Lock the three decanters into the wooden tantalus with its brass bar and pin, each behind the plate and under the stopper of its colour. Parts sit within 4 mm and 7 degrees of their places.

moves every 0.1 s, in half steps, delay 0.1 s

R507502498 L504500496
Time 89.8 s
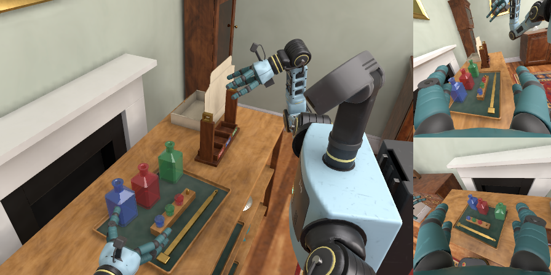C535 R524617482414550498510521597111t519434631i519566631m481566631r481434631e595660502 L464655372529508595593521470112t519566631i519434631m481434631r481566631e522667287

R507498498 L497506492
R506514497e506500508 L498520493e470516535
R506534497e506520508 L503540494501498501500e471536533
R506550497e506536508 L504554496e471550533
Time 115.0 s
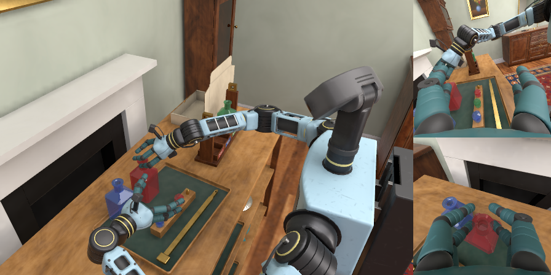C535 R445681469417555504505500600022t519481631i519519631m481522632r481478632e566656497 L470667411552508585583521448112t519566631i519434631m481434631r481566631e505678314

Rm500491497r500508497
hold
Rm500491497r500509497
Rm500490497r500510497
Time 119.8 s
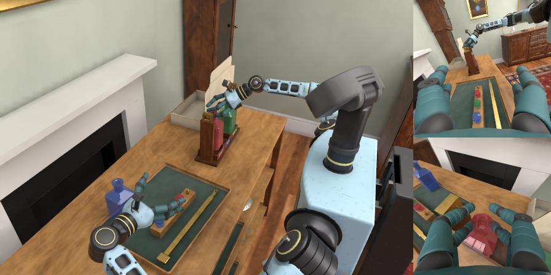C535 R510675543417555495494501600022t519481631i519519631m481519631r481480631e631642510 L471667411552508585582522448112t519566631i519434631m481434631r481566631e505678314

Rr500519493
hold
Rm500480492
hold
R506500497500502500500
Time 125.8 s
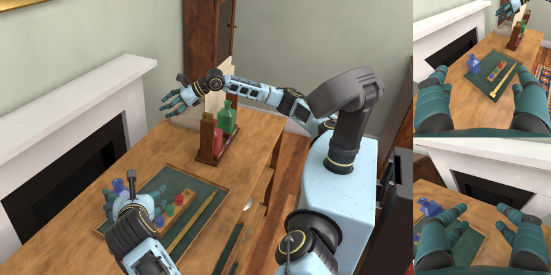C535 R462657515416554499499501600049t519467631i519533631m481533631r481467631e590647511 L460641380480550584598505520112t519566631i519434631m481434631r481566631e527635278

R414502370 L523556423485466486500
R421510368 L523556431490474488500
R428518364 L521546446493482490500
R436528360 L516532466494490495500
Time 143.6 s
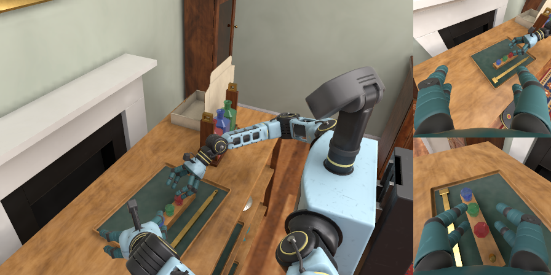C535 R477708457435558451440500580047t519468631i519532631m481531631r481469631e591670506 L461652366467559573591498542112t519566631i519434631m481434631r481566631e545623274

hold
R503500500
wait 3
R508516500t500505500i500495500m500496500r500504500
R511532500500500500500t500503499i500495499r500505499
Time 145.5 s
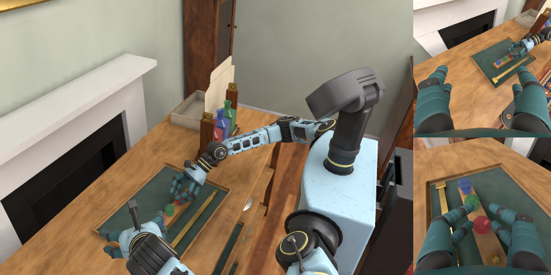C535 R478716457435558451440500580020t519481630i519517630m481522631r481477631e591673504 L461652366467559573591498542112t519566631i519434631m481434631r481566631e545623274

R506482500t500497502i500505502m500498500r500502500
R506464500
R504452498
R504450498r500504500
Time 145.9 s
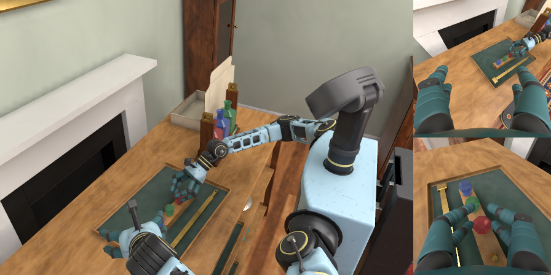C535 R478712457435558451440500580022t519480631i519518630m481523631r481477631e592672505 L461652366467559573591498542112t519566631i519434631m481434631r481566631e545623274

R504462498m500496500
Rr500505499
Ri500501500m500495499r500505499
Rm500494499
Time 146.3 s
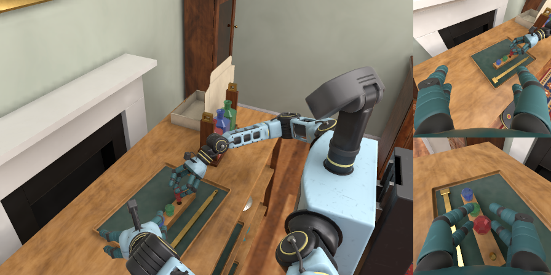C535 R478707457435558451440500580024t519479631i519520631m481523632r481477632e592669506 L461652366467559573591498542112t519566631i519434631m481434631r481566631e545623274

Rr500506498
Rm500494498
R506494505m500493498
R509484514500502500500r500507498
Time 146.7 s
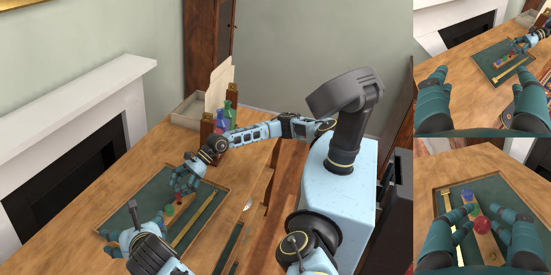C535 R478707457435558451440500580025t519479631i519521631m481523632r481477632e592669506 L461652366467559573591498542112t519566631i519434631m481434631r481566631e545623274

R514466532500506500500
R520442552500508500500m500492497
R525422570500510500500r500508498
R529408583500512500500
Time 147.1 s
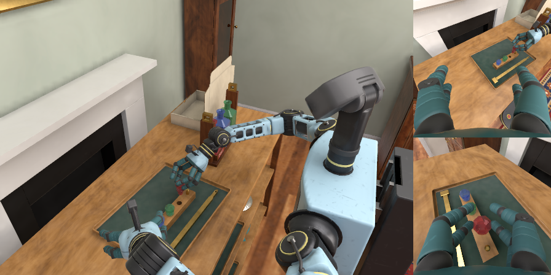C535 R479700463433558453442500582025t519479631i519521631m481522631r481477631e594667508 L461652366467559574591498542112t519566631i519434631m481434631r481566631e545623274

R531404590500512500500m500492498r500509498e510458515
R531400592500514500500m500491498e510462512
R533400594501516501500e507466510
R535402594500516503500r500510497e507472507
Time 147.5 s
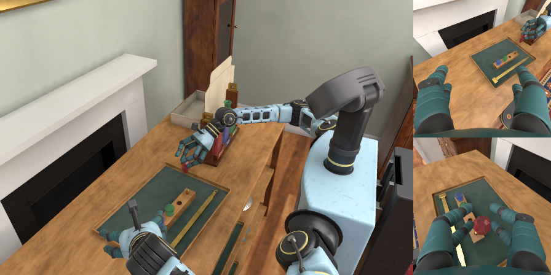C535 R484685477430558458448500586025t519479631i519521631m481523631r481477632e602659511 L461652366467559574591498542112t519566631i519434631m481434631r481566631e545622274

R540402595499518501500m500490497e507470507
R544406596499520501500
R547408599500522500500r500510497
R550410599500524500500m500489497r500511497
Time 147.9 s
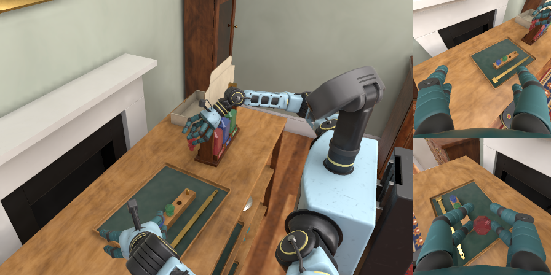C535 R489670492426558465457500590025t519479631i519521631m481522631r481478631e610652513 L461652366467559574591498542112t519566631i519434631m481434631r481566631e545622274

R553412599500524500500
R554414600500526503500
R556420602500528503500m500488497
R557428606500530500500r500512497
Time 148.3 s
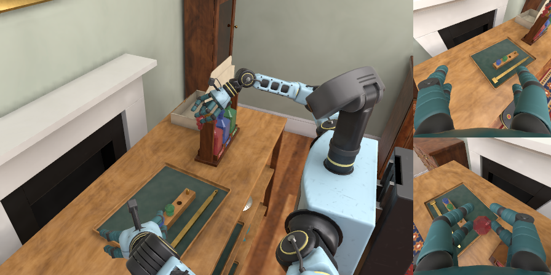C535 R497656508422557475470500595025t519479631i519521631m481522631r481478631e618646513 L461652366467559574591498542112t519566631i519434631m481434631r481566631e545623274

R556444610500532500500
R555466614500534500500r500512496
R549498612500532500500m500487496r500513496
R541538605500530500500
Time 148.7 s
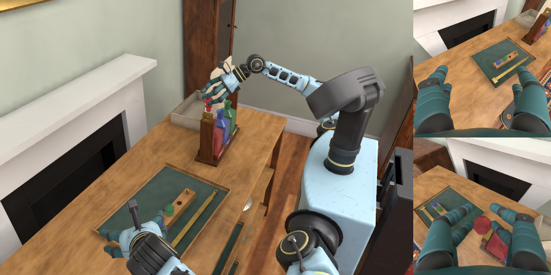C535 R505647526419558489487500599025t519479631i519521631m481522631r481478631e625642512 L461652366467559574591498542112t519566631i519434631m481434631r481566631e545623274

R531572587501526501500
R523596566501520501500r500513496
R517598543503514500500m500486496
R513584524r500514496
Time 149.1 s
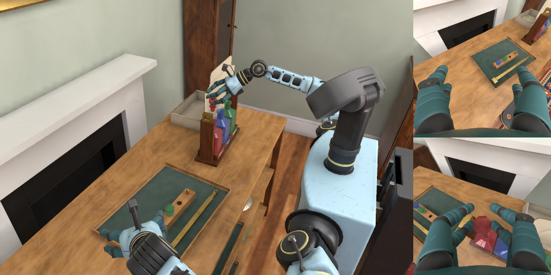C535 R509658540418558500500501600025t519479631i519521631m481522631r481478631e630641511 L461652366467559573591499542112t519566631i519434631m481434631r481566631e545623274

R512558511
hold
Rm500485495r500515495
hold
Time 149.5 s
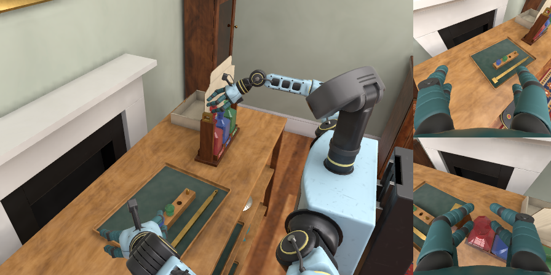C535 R510667542419558502502500600025t519479631i519521631m481522631r481478631e632641510 L461652366467559573591499542112t519566631i519434631m481434631r481566631e545623274

hold
hold
Rm500484495
Rr500516495
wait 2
R506510497499500501500
R506522497m500483494
R506532497r500517494
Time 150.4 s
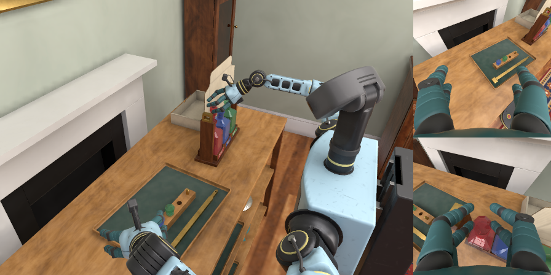C535 R510668542419558502502500600025t519479631i519521631m481522631r481478631e632641510 L461652366467559573591499542112t519566631i519434631m481434631r481566631e545622274

R506534497
R507534498500500503500m500483494
R507532498m500482494
R507524498r500518494
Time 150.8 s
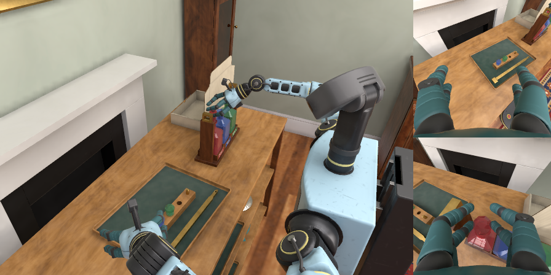C535 R510673542419558501502501600025t519479631i519521631m481522631r481478631e632641510 L461652366467559573591499542112t519566631i519434631m481434631r481566631e545622274

hold
hold
hold
Rm500481494
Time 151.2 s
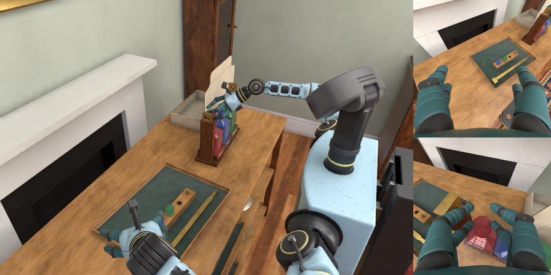C535 R510676542418558502502501600025t519479631i519521631m481522631r481478631e632641510 L461652366467559573591499542112t519566631i519434631m481434631r481566631e545622274

Rr500519493
Rt500489500i500511500m500492496r500507496
Rm500494496r500506496
Rm500495496r500504496
Rm500497497r500502497
Rm500498499r500501499
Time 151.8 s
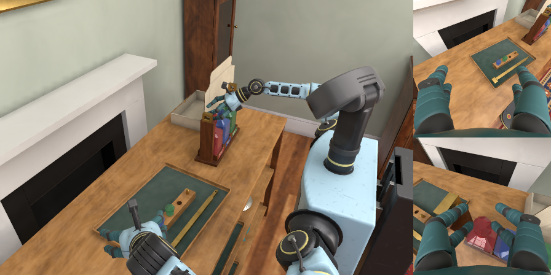C535 R510676542418558501502501600046t519469632i519531631m481523629r481477629e632641510 L461652366467559573591499542112t519566631i519434631m481434631r481566631e545622274

Rm500499500r500499500
Rm500501500r500498500
Rm500502501r500497501
Rm500504501r500496501
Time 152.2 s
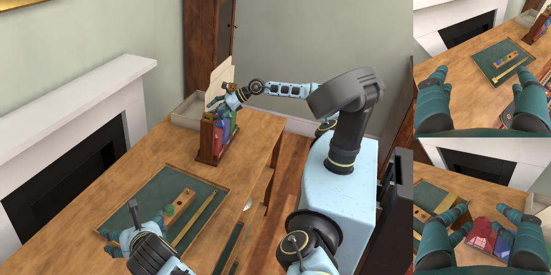C535 R510676542418558501502501600047t519468631i519532631m481524629r481475629e632641510 L461652366467559573591499542112t519566631i519434631m481434631r481566631e545622274

Rm500505501r500494502
Rm500506501
Rr500496501
hold
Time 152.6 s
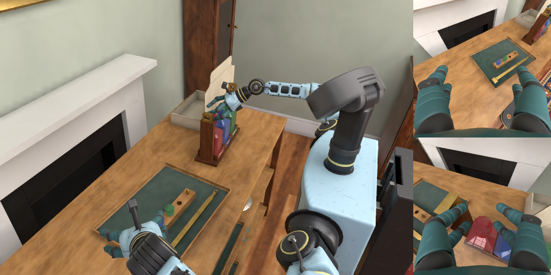C535 R510676542418558501502501600047t519468631i519532631m481529631r481470631e632641510 L461652366467559573591499542112t519566631i519434631m481434631r481566631e545622274

hold
R507492498
R507482498
R507456498
R506434497500498500500
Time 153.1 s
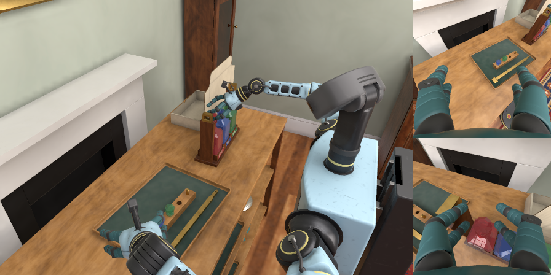C535 R510675542418558501502501600047t519468631i519532631m481531631r481469631e632641510 L461652366467559573591499542112t519566631i519434631m481434631r481566631e545623274

R497416483501494501500
R488410464500490503500
R472426433500482503500
R459450409500476503500e412532521
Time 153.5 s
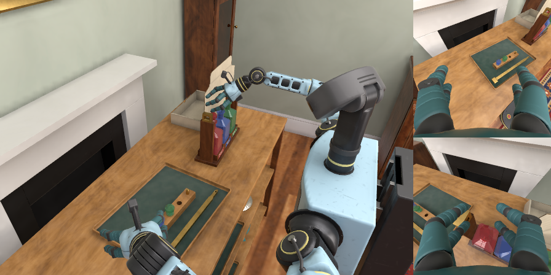C535 R508662538418558499499501600047t519468631i519532631m481531631r481469631e631641510 L461652366467559573591499542112t519566631i519434631m481434631r481566631e545622274

R448480391500472503500
R445500383502470504500
R445520380500470506500
R448534380499472504500
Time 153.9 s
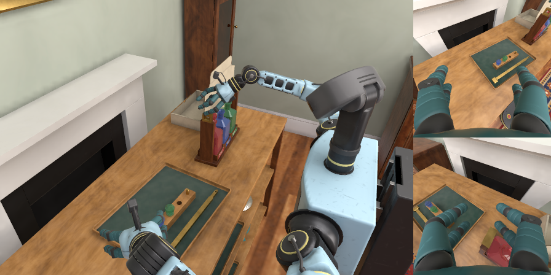C535 R499658521419557486484500599047t519468631i519532631m481531631r481469631e624643512 L461652366467559573591499542112t519566631i519434631m481434631r481566631e545622274

R450550384499474504500
R453560387499476504500
R457568388499476504500
R460570388499478504500
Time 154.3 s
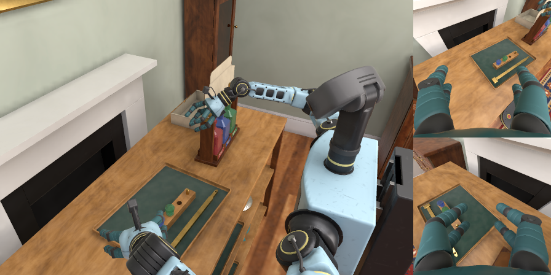C535 R489666502421555474469500595047t519468631i519532631m481531631r481469631e615648513 L461652366467559573591499542112t519566631i519434631m481434631r481566631e545622274

R463572388499478501500
R464572387499480501500
R467572386500480500500
R468570385501482501500
